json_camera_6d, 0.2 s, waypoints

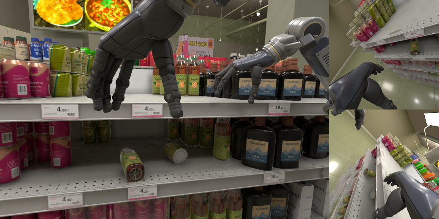R 209 -44 554, -23 91 34, -96 -26 6, 85, tips 15 -3 125, 21 97 126, 4 98 125, -12 99 122, -28 99 105. L -35 -5 275, -2 99 12, 85 8 -52, 96, tips 15 12 123, 21 -106 124, 4 -106 125, -13 -107 122, -28 -104 102. Camera 299, 2 -99 -13
{"right": {"position": [0.209, -0.044, 0.554], "rotation": [-0.146, 0.311, -0.939, -0.963, -0.264, 0.062], "gripper": 0.085, "thumb": [0.015, -0.003, 0.125], "index": [0.021, 0.097, 0.126], "middle": [0.004, 0.098, 0.125], "ring": [-0.012, 0.099, 0.122], "little": [-0.028, 0.099, 0.105]}, "left": {"position": [-0.035, -0.005, 0.275], "rotation": [0.529, -0.095, 0.843, 0.849, 0.080, -0.523], "gripper": 0.096, "thumb": [0.015, 0.012, 0.123], "index": [0.021, -0.106, 0.124], "middle": [0.004, -0.106, 0.125], "ring": [-0.013, -0.107, 0.122], "little": [-0.028, -0.104, 0.102]}}

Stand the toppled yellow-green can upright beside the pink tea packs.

{"right": {"position": [0.188, -0.023, 0.533], "rotation": [-0.031, 0.386, -0.922, -0.963, -0.259, -0.075], "gripper": 0.086, "thumb": [0.015, -0.003, 0.125], "index": [0.021, 0.097, 0.126], "middle": [0.004, 0.097, 0.125], "ring": [-0.012, 0.098, 0.122], "little": [-0.028, 0.099, 0.106]}, "left": {"position": [-0.035, -0.005, 0.275], "rotation": [0.529, -0.095, 0.843, 0.848, 0.081, -0.523], "gripper": 0.096, "thumb": [0.015, 0.012, 0.123], "index": [0.021, -0.106, 0.124], "middle": [0.004, -0.106, 0.125], "ring": [-0.013, -0.107, 0.122], "little": [-0.028, -0.104, 0.102]}}
